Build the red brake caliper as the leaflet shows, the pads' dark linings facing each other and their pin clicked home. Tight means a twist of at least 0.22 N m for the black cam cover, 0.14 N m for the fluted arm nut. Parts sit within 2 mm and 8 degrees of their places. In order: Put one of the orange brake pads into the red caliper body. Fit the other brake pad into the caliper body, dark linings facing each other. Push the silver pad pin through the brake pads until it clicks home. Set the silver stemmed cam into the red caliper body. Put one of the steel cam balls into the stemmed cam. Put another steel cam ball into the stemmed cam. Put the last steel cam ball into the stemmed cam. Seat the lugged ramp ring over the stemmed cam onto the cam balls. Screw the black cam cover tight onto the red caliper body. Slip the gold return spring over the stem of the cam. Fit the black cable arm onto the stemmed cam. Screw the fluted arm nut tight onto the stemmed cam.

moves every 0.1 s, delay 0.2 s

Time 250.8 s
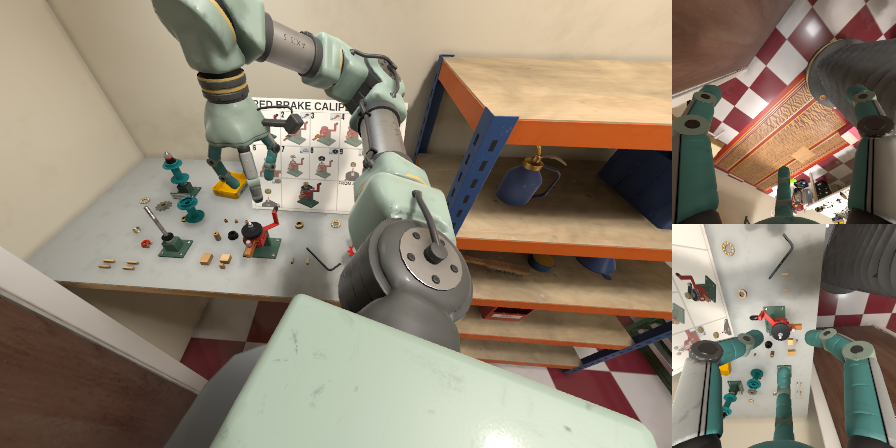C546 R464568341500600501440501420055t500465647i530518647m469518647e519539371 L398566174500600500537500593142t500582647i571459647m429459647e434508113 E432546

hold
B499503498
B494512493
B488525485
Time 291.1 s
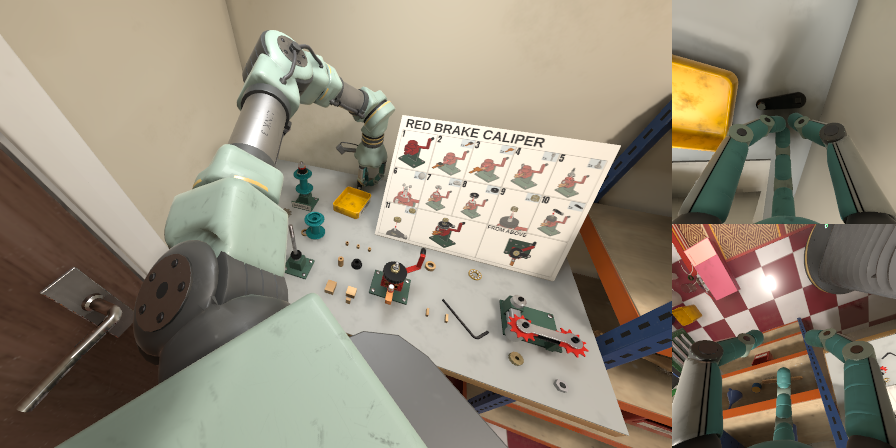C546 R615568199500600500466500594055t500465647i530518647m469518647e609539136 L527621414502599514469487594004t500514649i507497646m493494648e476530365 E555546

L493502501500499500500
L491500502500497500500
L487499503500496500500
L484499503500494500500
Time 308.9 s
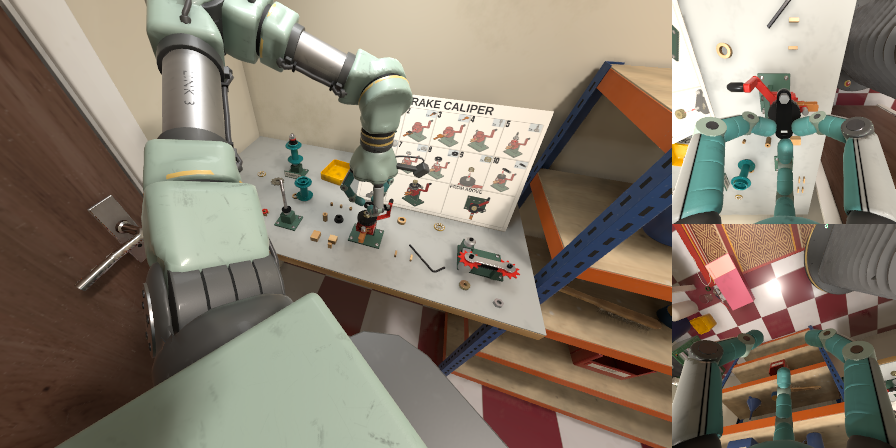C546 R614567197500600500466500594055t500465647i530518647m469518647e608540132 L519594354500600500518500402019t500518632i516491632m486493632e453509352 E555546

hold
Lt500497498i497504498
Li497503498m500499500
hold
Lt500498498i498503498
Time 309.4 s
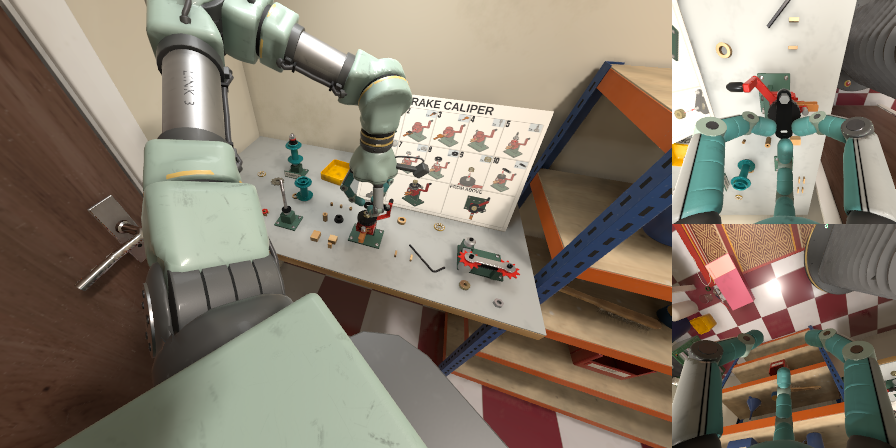C546 R614567197500600500466500594055t500465647i530518647m469518647e608540132 L519595353500600500518500402019t500518632i516491632m486493632e453509352 E555546

Lt500498499m501500499
L500500498501500501500
L500501498502500505500
L500503497503499508500
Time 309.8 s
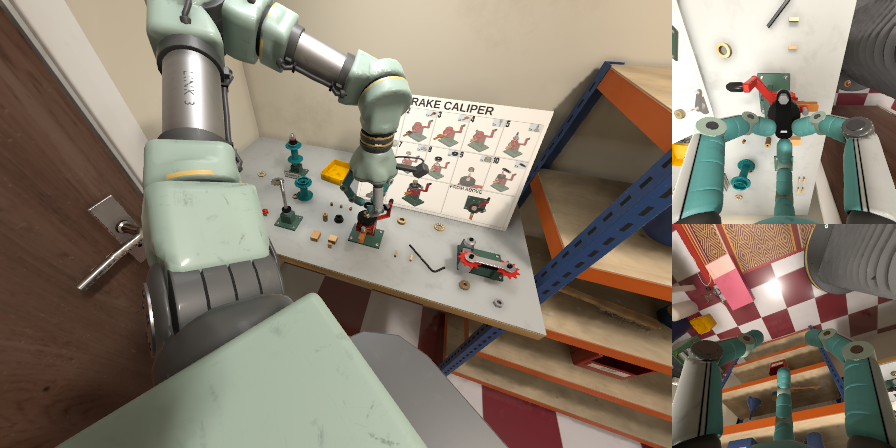C546 R614567197500600500466500594055t500465647i530518647m469518647e608540132 L519595353500600500518500402019t500518632i516491632m486492632e453509352 E555546

L501503497504499509500
L500504497503499508500i497503498
L500504498
L499505498
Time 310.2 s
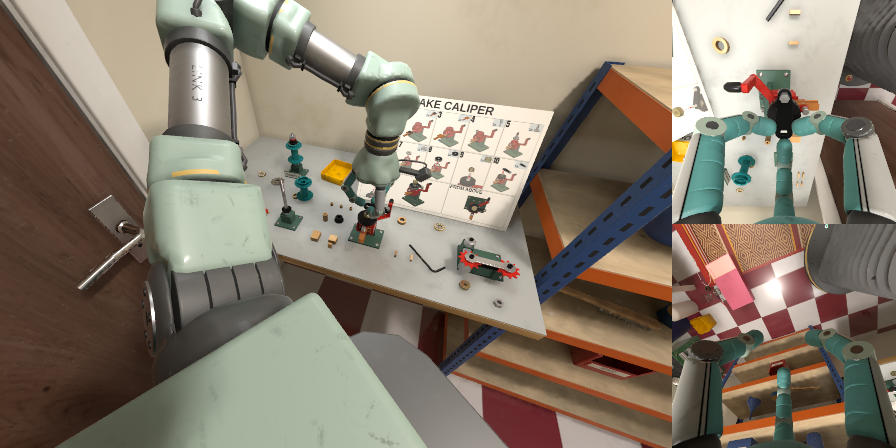C546 R614567197500600500466500594055t500465647i530518647m469518647e608540132 L519595353493600502519503402019t500518632i516491632m486493631e458506351 E555546

L499505498
L499506498
L499506498
L500506498
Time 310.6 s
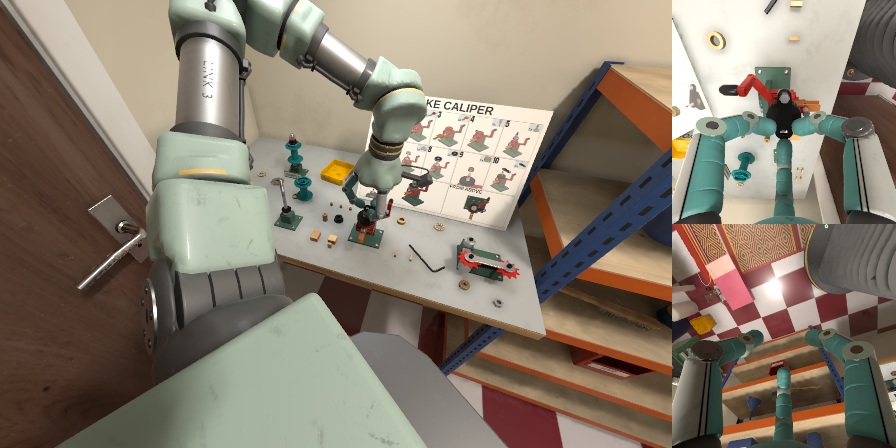C546 R614567197500600500466500594055t500465647i530518647m469518647e608540132 L519597353489599504519506402019t500518632i516491632m486493631e462505351 E555546

L500506498
L499505498
L499504498t500497498i497503498m501501500
L499502498
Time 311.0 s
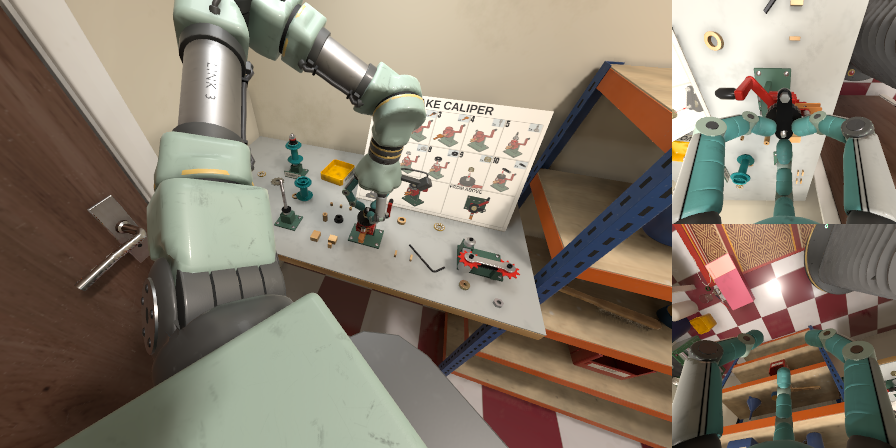C546 R614567197500600500466500594055t500465647i530518647m469518647e608540132 L519599353489599504519506402018t500518632i515492632m486492631e463506352 E555546

Lt500496498i497503498m502502499
hold
hold
hold
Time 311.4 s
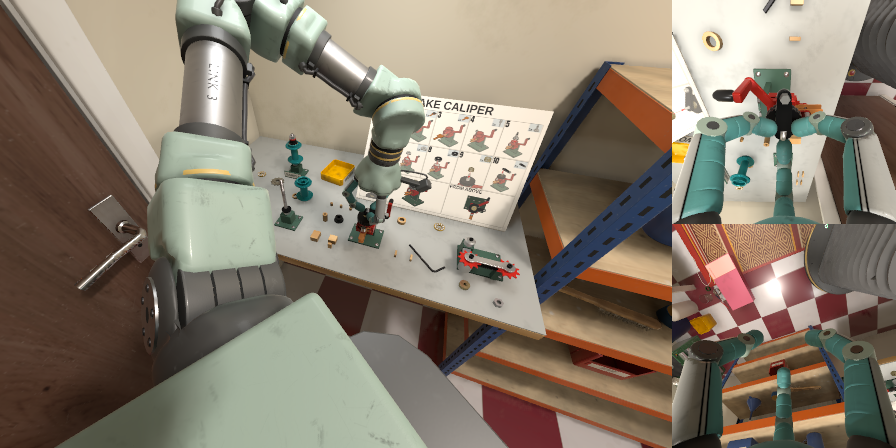C546 R614567197500600500466500594055t500465647i530518647m469518647e608540132 L519600353489599504519506402018t500518632i515491631m486492631e463506352 E555546

hold
Lt500498499i498502499m501501500
Lt500499500i499500500
Lt500501500i501499500m499499500
Lt500503500i502499500m498499500
Lt500504500i503499500m496498500
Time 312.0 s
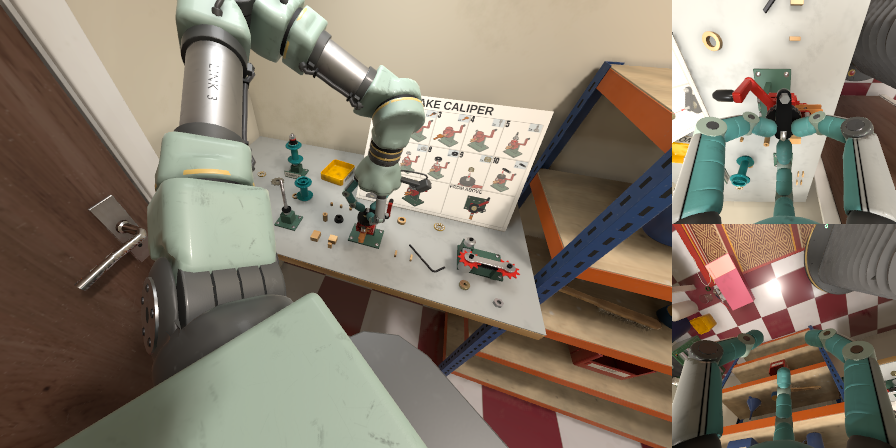C546 R614567197500600500466500594055t500465647i530518647m469518647e608540132 L519600353489599504519506402018t500518632i515491632m486492631e463506352 E555546

hold
Lm498499500
Lm498499501
Lm498499501
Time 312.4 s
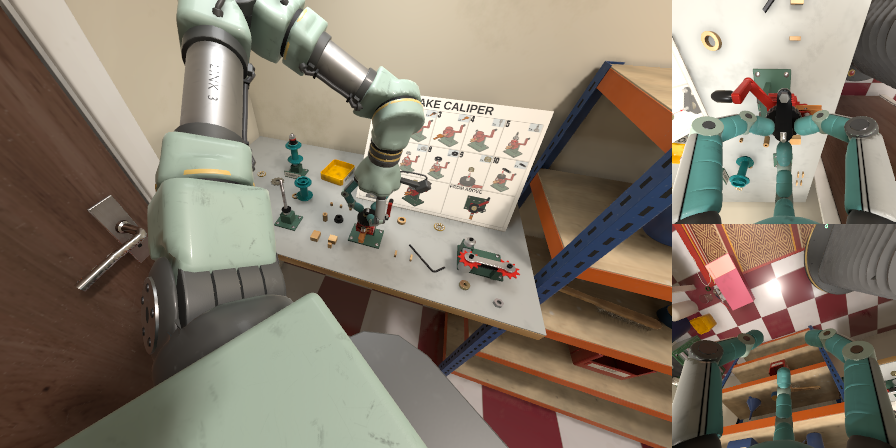C546 R614567197500600500466500594055t500465647i530518647m469518647e608540132 L519600353489599504519506402025t500521632i518490632m483491631e463507352 E555546

Li501499501
Lt500501501m499499501
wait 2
L500486498
L501472496500499499500e497493495
L509456491499498496500e493488492
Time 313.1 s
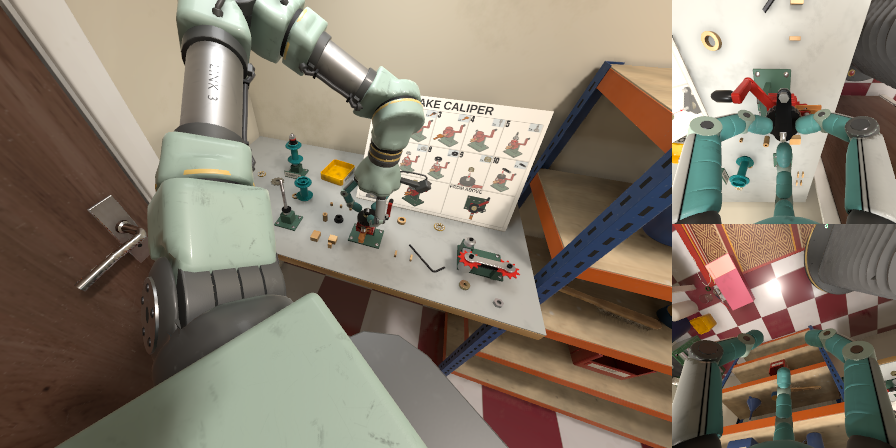C546 R614567197500600500466500594055t500465647i530518647m469518647e608540132 L519600353489599504519506402029t500523633i519489633m481489632e463507352 E555546

L516450484498496493500e492488491
L522453480497496491500
L522462479497496492500
L517476484498497494500
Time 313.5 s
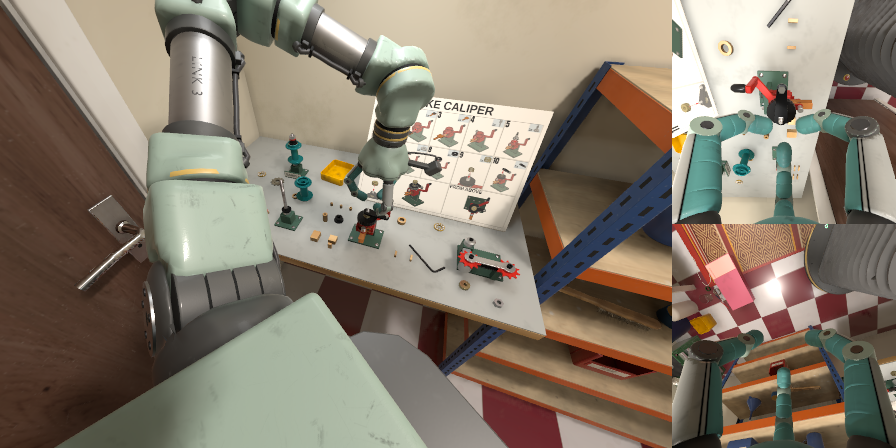C546 R614567197500600500466500594055t500465647i530518647m469518647e608540132 L523586350495600502522503403029t500523633i519489633m481489632e459502349 E555546

hold
hold
hold
L499499498
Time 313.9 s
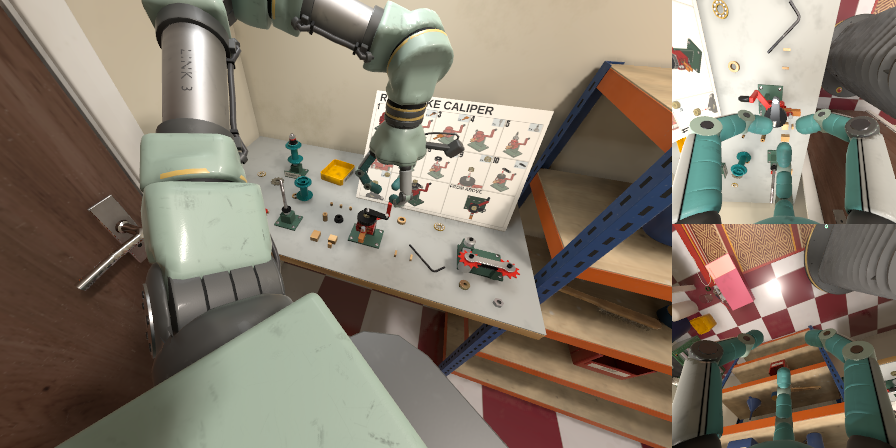C546 R614567197500600500466500594055t500465647i530518647m469518647e608540132 L527580347500600500525500403029t500523633i519489633m481489632e459500347 E555546

hold
B503497500
B511487500
B522474499
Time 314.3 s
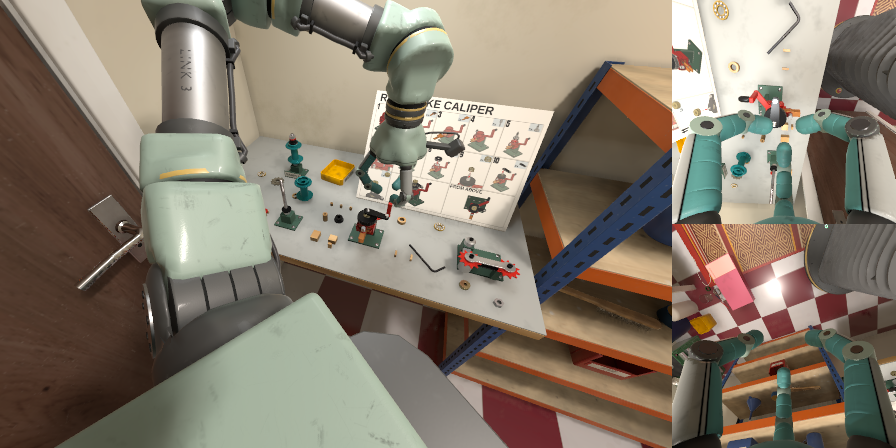C546 R614567197500600500466500594055t500465647i530518647m469518647e608540132 L527580346500600500525500403029t500523633i519489633m481489632e460500347 E555546

B529466499
B530465499
B524472499
B513485500
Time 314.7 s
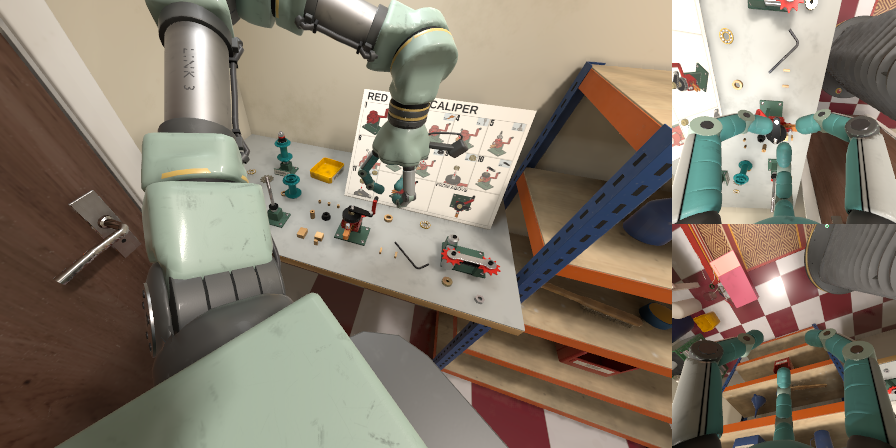C546 R615568196500600500466500594055t500465647i530518647m469518647e607540131 L528580346500600500525500403029t500523633i519489633m481489632e460499347 E555546

hold
hold
hold
hold
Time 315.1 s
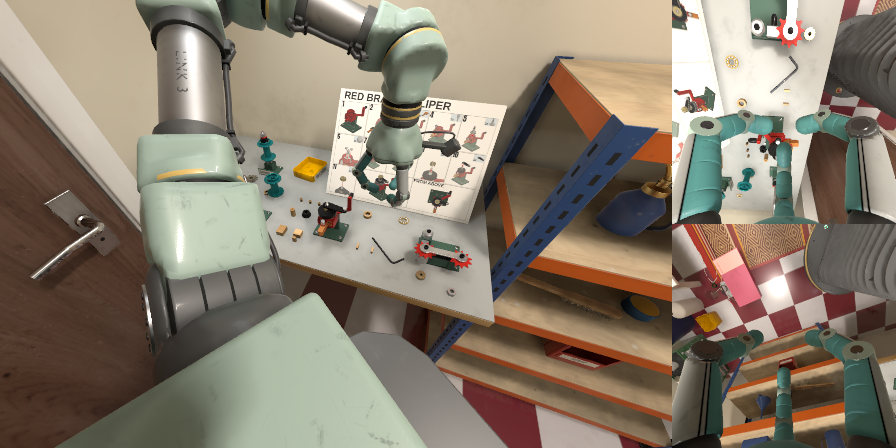C546 R612567197501600500466501594055t500465647i530518647m469518647e607539132 L525580347500600500525500403029t500523633i519489633m481489632e456501347 E555546

hold
hold
hold
hold
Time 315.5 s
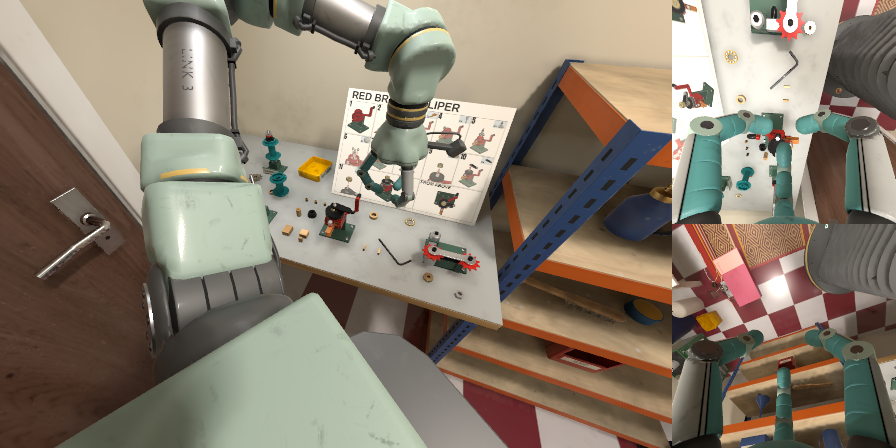C546 R614568197500600500466500594055t500465647i530518647m469518647e607540132 L528580346500600500525500403029t500523633i519489633m481489632e459500347 E555546

hold
hold
hold
hold
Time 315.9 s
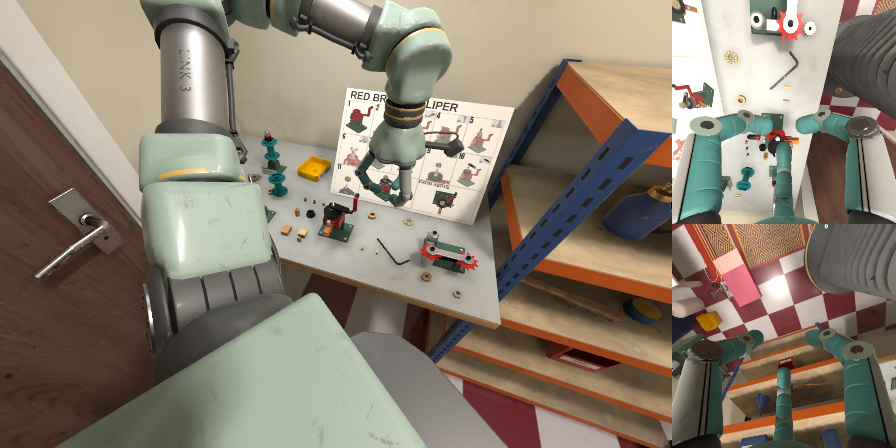C546 R614567197500600500466500594055t500465647i530518647m469518647e608540132 L527580346500600500525500403029t500523633i519489633m481489632e459500347 E555546

L506499492500482500500t500499500
L511498487500465500500
R498499499 L515500482500448500500
L518501480500440500500
